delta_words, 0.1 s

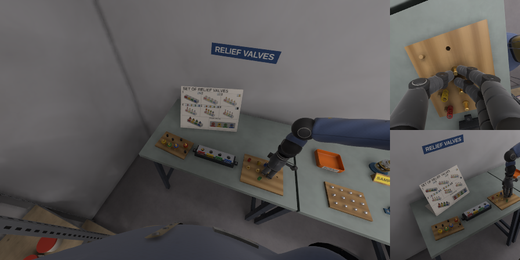R 414 791 348, 0 100 0, -66 0 -75, 1, tips 0 -13 177, 15 13 179, -15 9 178. Base. Camera 831, 0 77 64, 100 1 0

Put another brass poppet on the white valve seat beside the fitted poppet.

R up 5 away 1 close 1t500505498i500495499m500501500 B500500500
